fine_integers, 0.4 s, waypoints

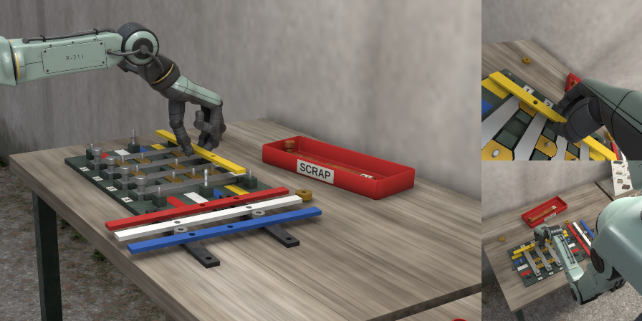R 632 -95 47, 6 -1 -100, 99 -11 6, 14, tips 20 39 148, 31 73 150, 8 73 149, -13 52 67. Base. Camera -262 -1365 501, 59 75 -30, 78 -62 1
63201,-9453,4672,23101,20597,511,1411,1982,3944,14822,3074,7268,14957,794,7264,14921,-1336,5214,6726,0,0,0

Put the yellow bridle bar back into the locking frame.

63157,-9447,4505,23115,20581,609,0,2264,6525,13852,2857,5895,14464,719,6011,14361,-1335,5222,6728,-7,0,0
